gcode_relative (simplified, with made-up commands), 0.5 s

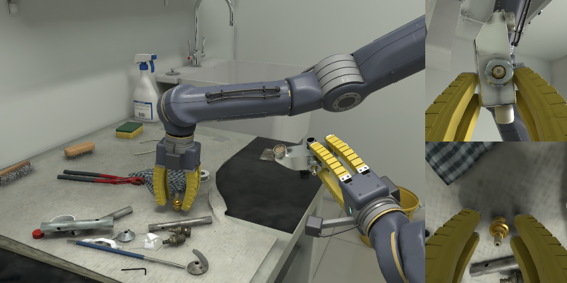R 726 -31 22, 8 1 -100, -97 -21 -8, 38. L 395 -3 214, 64 -74 22, 19 42 89, 38. Camera 311 674 493, 39 -85 -36, -91 -42 1

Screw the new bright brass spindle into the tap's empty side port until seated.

T1 G91 G1 X-0.6 Y0.5 Z1.7 A-0.4 B3.9 C0.1 S37.0
T2 G91 G1 X0.0 Y0.0 Z0.0 A0.0 B0.0 C0.0 S28.0
